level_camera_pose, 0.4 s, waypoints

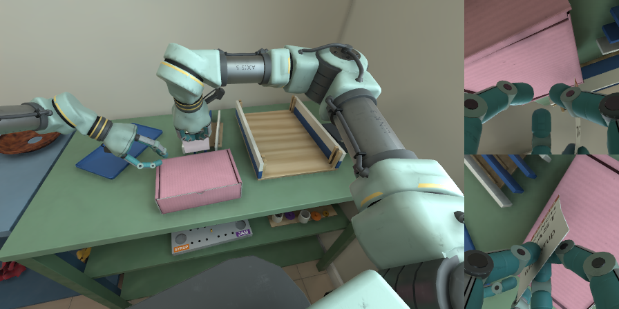R -106 347 453, -10 91 40, 22 41 -88, 0, tips 0 -9 145, 7 3 146, -4 2 146. L -212 408 431, 69 71 15, -29 9 95, 17, tips 0 17 146, 15 -8 147, -14 -8 146. Base. Head -25 43. Camera 543, 0 68 73, 100 0 0
R473587363490591540522541412000t500500500i500500500m500500500 L447602358569571515471509595017t500500500i500500500m500500500 B500500500 E500500

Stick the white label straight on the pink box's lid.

R472593359490591539522541411000t500509496i486494492m514492491 L447602358569571515471509595018t500500501
